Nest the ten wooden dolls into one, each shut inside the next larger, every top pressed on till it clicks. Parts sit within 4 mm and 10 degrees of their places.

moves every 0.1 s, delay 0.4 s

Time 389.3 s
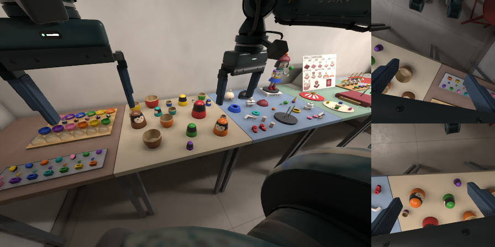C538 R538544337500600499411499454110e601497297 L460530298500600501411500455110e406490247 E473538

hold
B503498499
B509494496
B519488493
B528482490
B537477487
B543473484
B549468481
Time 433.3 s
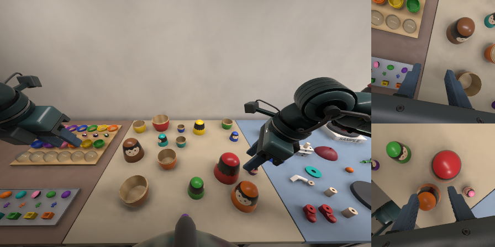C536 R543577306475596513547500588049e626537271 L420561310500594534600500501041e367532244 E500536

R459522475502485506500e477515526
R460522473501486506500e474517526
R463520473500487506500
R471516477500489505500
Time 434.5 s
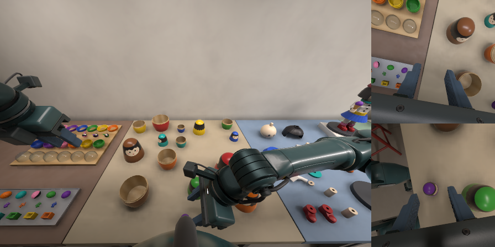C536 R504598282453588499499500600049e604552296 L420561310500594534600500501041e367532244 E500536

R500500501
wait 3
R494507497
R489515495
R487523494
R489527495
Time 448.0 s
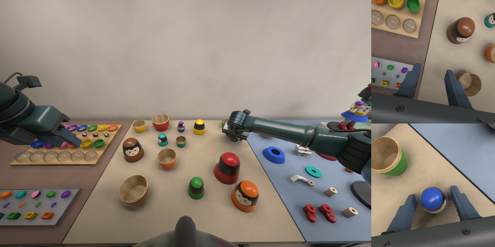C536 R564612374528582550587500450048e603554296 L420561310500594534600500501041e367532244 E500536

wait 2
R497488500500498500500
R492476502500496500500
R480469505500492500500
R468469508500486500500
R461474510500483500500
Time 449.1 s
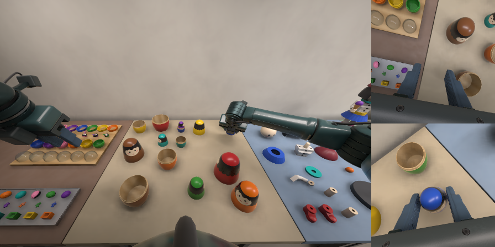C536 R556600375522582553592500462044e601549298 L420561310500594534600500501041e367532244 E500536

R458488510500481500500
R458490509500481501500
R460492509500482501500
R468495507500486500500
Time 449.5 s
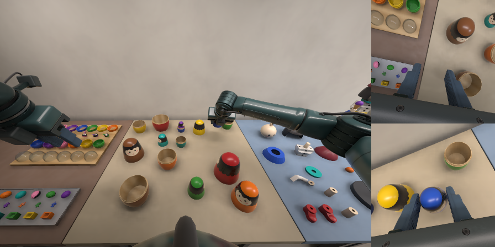C536 R535592381504582557600500493044e592545304 L420561310500594534600500501041e367532244 E500536

R476499505501489500500
R487501503501494500500
hold
hold
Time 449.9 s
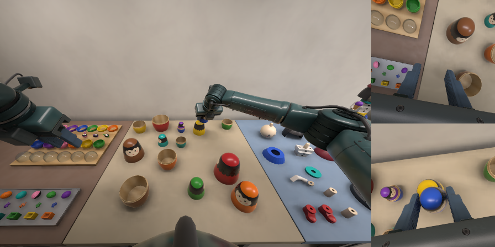C536 R520589384490582556599500517044e585545307 L420561310500594534600500501041e367532244 E500536

hold
hold
R490500502
R479500505
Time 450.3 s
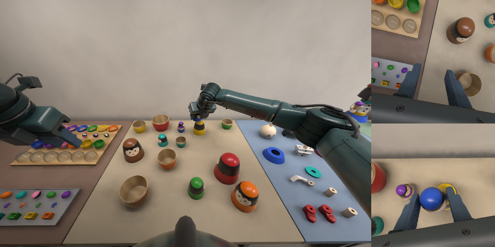C536 R513588385485582556596500527044e581545308 L420561310500594534600500501041e367532244 E500536

R469501508
R465502509
R465507508500500500500
R469513507
R480521505
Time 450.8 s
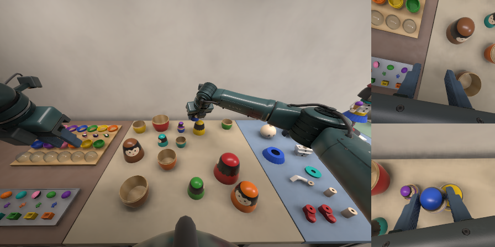C536 R509588386485582555596500527044e576545309 L420561310500594534600500501041e367532244 E500536

R491526503
R497527501
R499524500
R499518500
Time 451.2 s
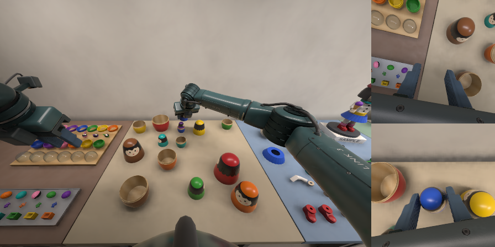C536 R494591390485582555596500527044e561546311 L420561310500594534600500501041e367532244 E500536

R500513500
R501509500
R500511499
R500508500
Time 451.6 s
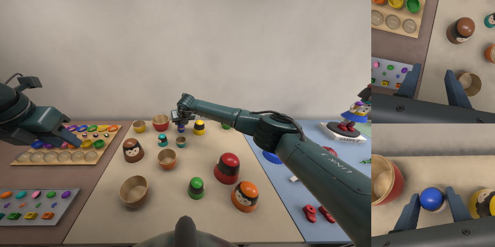C536 R492602390485582555596500527044e557552311 L420561310500594534600500501041e367532244 E500536

hold
hold
R501495499
R501483496498501500500
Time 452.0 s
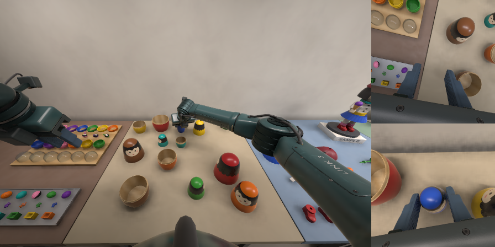C536 R492606391485581556596500527044e557554311 L420561310500594534600500501041e367532244 E500536

R501472488500504500500
R502469475500508500500
R504477462500512500500
R505485454500514500500
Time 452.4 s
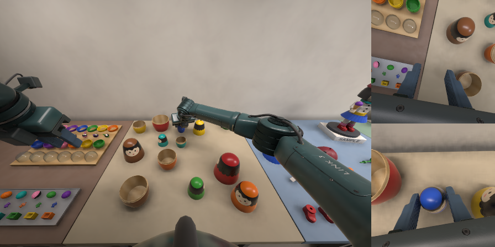C536 R492604390485582555596500526043e557553310 L420561310500594534600500501041e367532244 E500536

R505492457500513500500e511490500
R504496467499511500500
R503499482
R501500494
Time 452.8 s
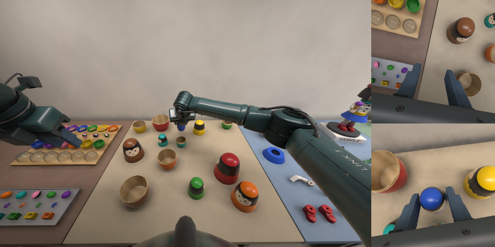C536 R493594377492582557599500514043e563547311 L420561310500594534600500501041e367532244 E500536

R500500499500501500500
hold
hold
hold
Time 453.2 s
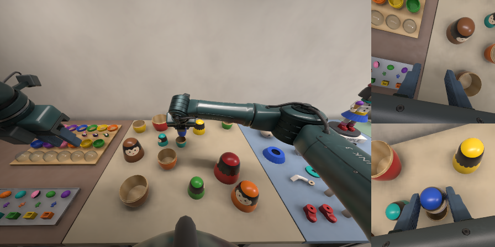C536 R495591366499582557600500501043e567544311 L420560310500594534600500501041e367532244 E500536

R498505493
R496510488
R497519491
R498525497
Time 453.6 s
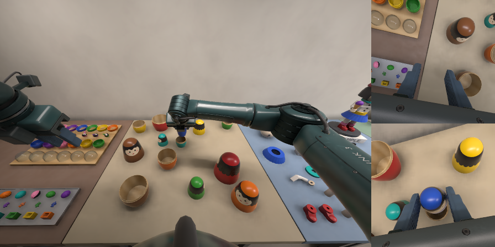C536 R495591366500582557600500500043e566544311 L420561310500594534600500501041e367532244 E500536

R500524499
R500516500500499500515
R500508500
R500503500500500500500
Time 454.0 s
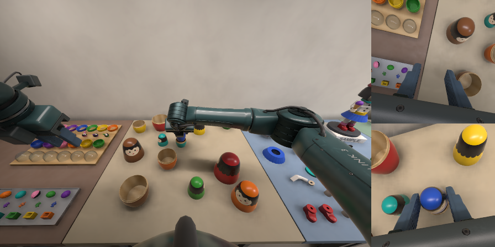C536 R494597362500582557600500500043e566546311 L420561310500594534600500501041e367532244 E500536

R500500500
hold
hold
R500490500
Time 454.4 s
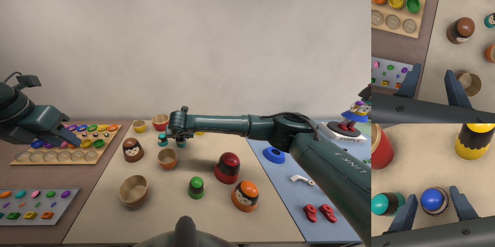C536 R493603362499582557600500501058e566550311 L420561310500594534600500501041e367532244 E500536

R499479500500500500509
R496470501499500500500
R491468501498500500500
R484475502497500500500
R477486502496500500500
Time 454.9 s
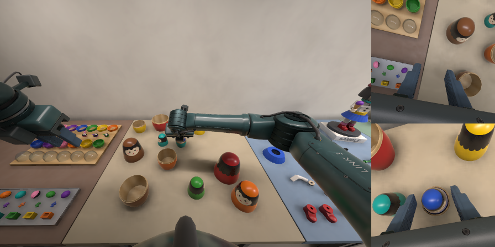C536 R493600362499582557600500501058e566550311 L420561310500594534600500501041e367532244 E500536

R470500503495500500500
R466509504494500500500
R470514503495500500500
R479514502497500500500
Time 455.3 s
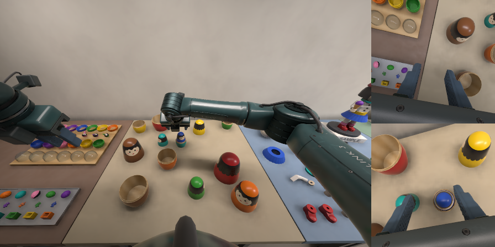C536 R488589363499584555600500501067e562544311 L420561310500594534600500501041e367532244 E500536

R490509501498500500500
hold
R500500500
R500500500
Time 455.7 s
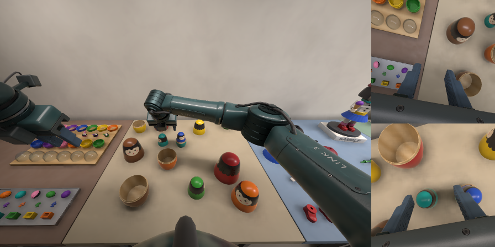C536 R475592364500588548600500501067e547544311 L420561310500594534600500501041e368532244 E500536

R499502501
R496510501
R492520501
R491530501
R493534501
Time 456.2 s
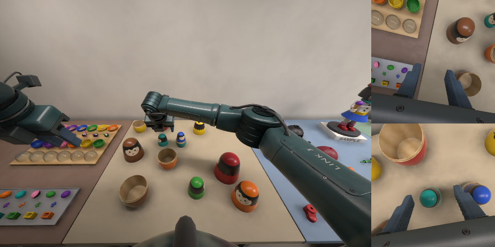C536 R474594364500588547600500501067e544545310 L420561310500594534600500501041e367532244 E500536

R496530500
R499523500
R500511501
R500504500
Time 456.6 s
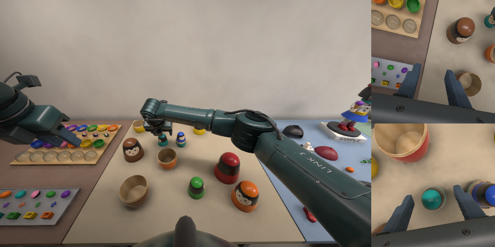C536 R471602365500588547600500501067e540549309 L420561310500594534600500501041e367532244 E500536

hold
R500500499500500500473
R500499500
hold
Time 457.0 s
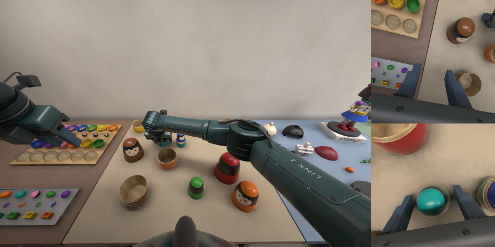C536 R470612365500588547600500501067e538554308 L420561310500594534600500501041e367532244 E500536

hold
R500500500
hold
hold
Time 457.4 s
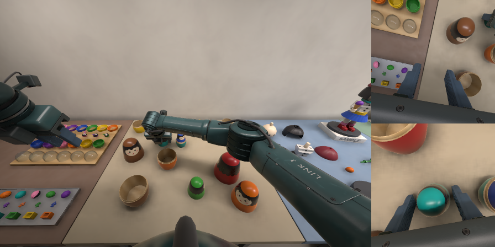C536 R470612365500588547600500501058e538554308 L420561310500594534600500501041e367532244 E500536

hold
R501488499
R504474498
R513463493
R522458488
R531460483
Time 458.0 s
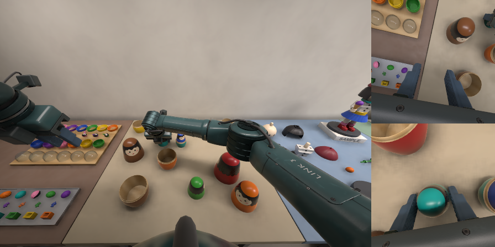C536 R470610365500588547600500501052e539553308 L420561310500594534600500501041e367532244 E500536

R535467481
R531476483
R524483486
R514491492
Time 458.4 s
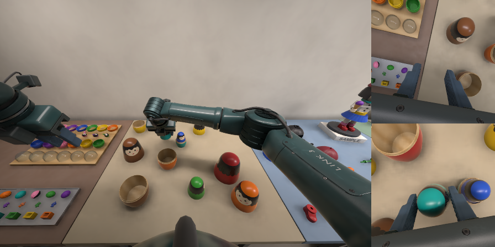C536 R477595361499588547600500501052e546547310 L420561310500594534600500501041e367532244 E500536

hold
hold
hold
hold
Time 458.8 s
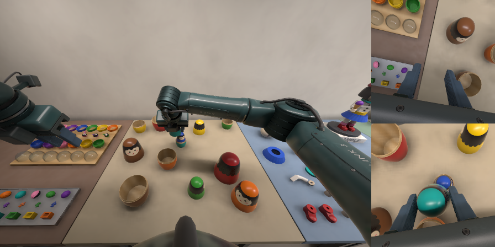C536 R489586355500588547600500501052e561542311 L420561310500594534600500501041e367532244 E500536

hold
R505502508
R509504516
R510509518
R509515516
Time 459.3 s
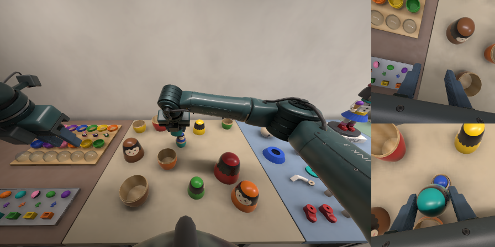C536 R489585354500588547600500501052e563541311 L420561310500594534600500501041e367532244 E500536

R505524509
R501530503
R500529501
R500523500
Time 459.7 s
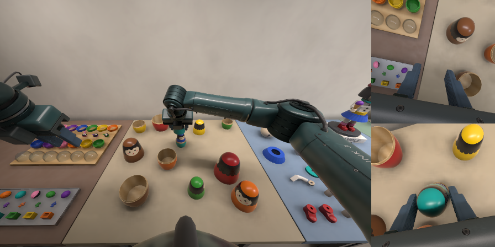C536 R492588360500589547600500501052e564543311 L420561310500594534600500501041e367532244 E500536

R500516499
R500511499
R500509500
R500508500
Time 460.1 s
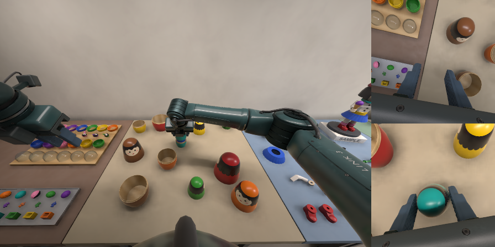C536 R493600362500588547600500501052e564548311 L420561310500594534600500501041e367532244 E500536

R500509500
hold
hold
R501496500
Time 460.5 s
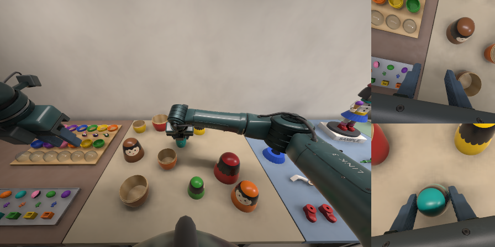C536 R493604362500588547600500501052e564551311 L420560310500594534600500501041e367532244 E500536

R502483501
R508467505
R517459509
R529463516
R538471521
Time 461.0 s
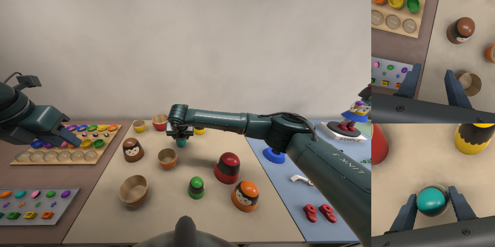C536 R494602362500588547600500501052e564551311 L420561310500594534600500501041e367532244 E500536

R544480525
R546487526
R548493526
R549496527
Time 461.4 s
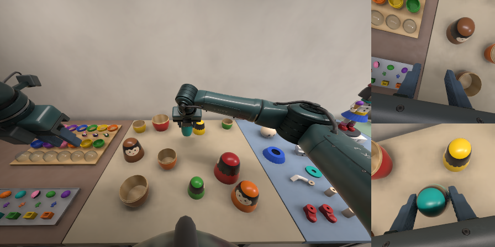C536 R503587367500588547600500501052e570544311 L420561310500594534600500501041e367532244 E500536

R549499527
R549502527e517500494
R548504526e513500496
R544506524e510501496
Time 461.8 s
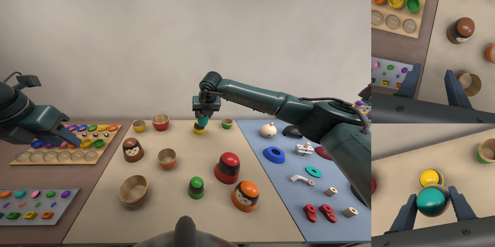C536 R525582380500588547600500501052e583541307 L420561310500594534600500501041e367532244 E500536

R535509519
R523510513
R512507507
R504503502
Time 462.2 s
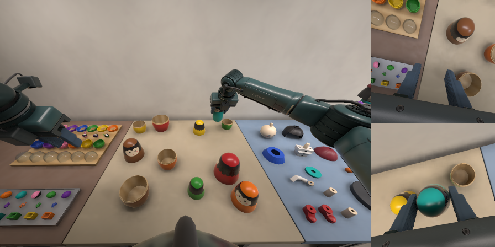C536 R545584392499589546600500501052e589542305 L420561310500594534600500501041e367532244 E500536

hold
hold
hold
hold
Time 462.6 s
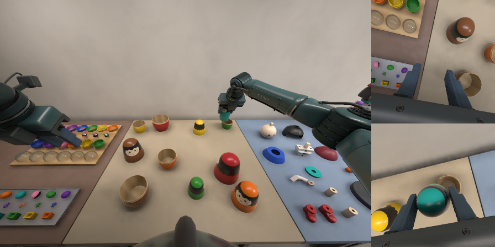C536 R552587396500588547600500501052e590543305 L420561310500594534600500501041e367532244 E500536

R499500499
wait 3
R509501505
R518504510
R519511511
R514518509
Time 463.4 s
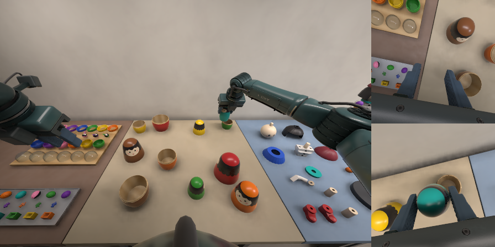C536 R552587395500588547600500501052e590543305 L420561310500594534600500501041e367532244 E500536

R508525505
R503530501
R500525500
R500517500500500500515
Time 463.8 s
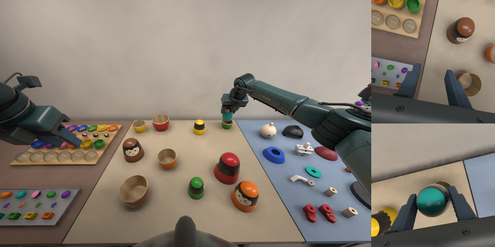C536 R557589399499588547600500501052e589544305 L420561310500594534600500501041e367532244 E500536

R500508500
hold
hold
hold
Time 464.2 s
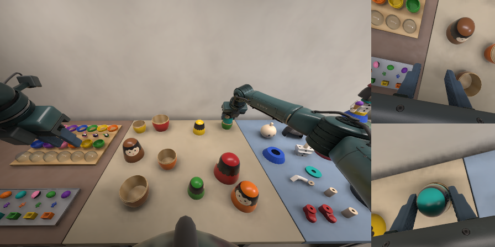C536 R559601400500588547600500501052e589550305 L420561310500594534600500501041e367532244 E500536

hold
R500488500
R499476499500499500509
R497469494500498500500
R493469487500495500500
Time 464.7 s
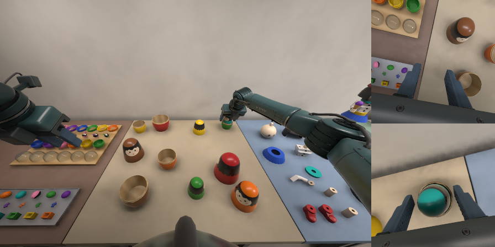C536 R559602400500588547600500501067e589551305 L420561310500594534600500501041e367532244 E500536

R486472476500490500500
R479477465500486500500
R476486459500483500500
R474491456500482500500
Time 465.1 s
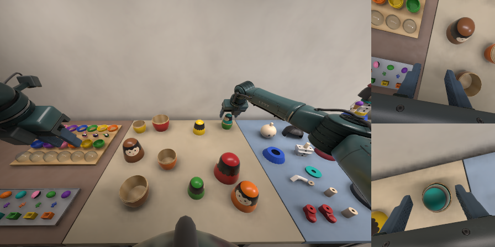C536 R558594399499588547600500502076e590547304 L420561310500594534600500501041e367532244 E500536

R474497455499482500500
R474500454499481500500
R474502455499481500500
R474503455499482500500
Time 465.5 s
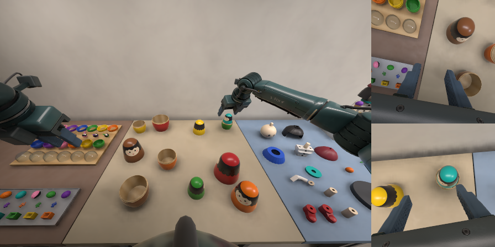C536 R550584383489588546597500524076e603544297 L420561310500594534600500501041e367532244 E500536

R473505454499482500500
R473506454500481501500e508502492
R474506454500481501500e507501493
R474507454499482500500e504503496
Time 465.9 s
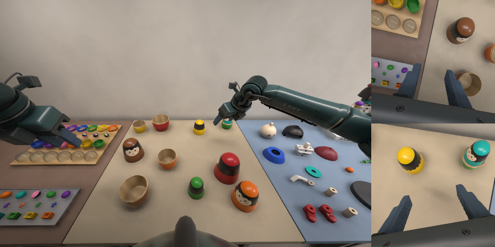C536 R540583366479588542588499547076e608544293 L420561310500594534600500501041e367532244 E500536

R475507456499482500500e502503498
R476507457499483500500
R480507464499486500500
R486505474500490500500
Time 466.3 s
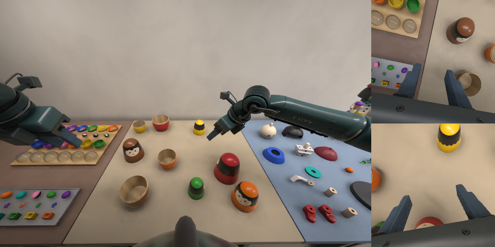C536 R529585346468588535572499569076e612546290 L420561310500594534600500501041e367532244 E500536

R493502486500494500500
hold
R499500500
hold
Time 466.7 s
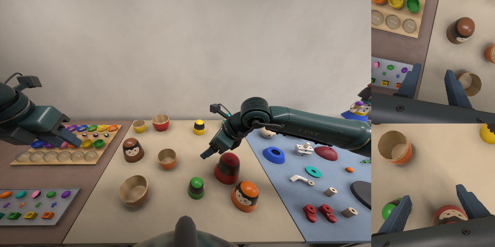C536 R519588328461588525554500584076e612547289 L420561310500594534600500501041e367532244 E500536

R499500499
R495502491
R490504481
R485507472
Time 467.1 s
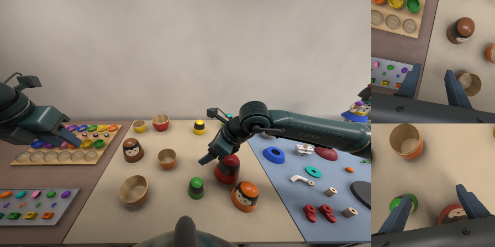C536 R518589324459588523549500587076e612547290 L420561310500594534600500501041e367532244 E500536

R483512468
R483521470
R486528475
R491534483e493517503
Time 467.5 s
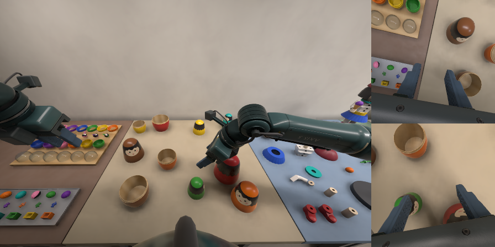C536 R515589320459588523549500587076e611548290 L420561310500594534600500501041e367532244 E500536

R495537489
R498531496
R499523499
R500512500
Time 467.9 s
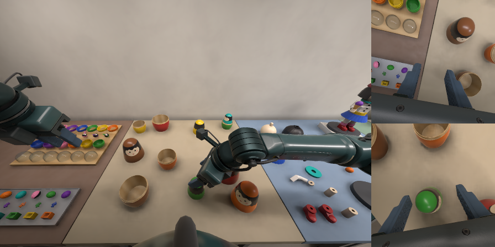C536 R509598307460588523549500587076e606553294 L420561310500594534600500501041e367532244 E500536

hold
hold
R500500500500500500473
hold
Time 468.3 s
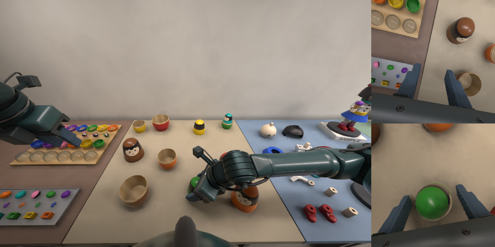C536 R507611304459588523549500587076e605561293 L420561310500594534600500501041e367532244 E500536

hold
hold
hold
hold
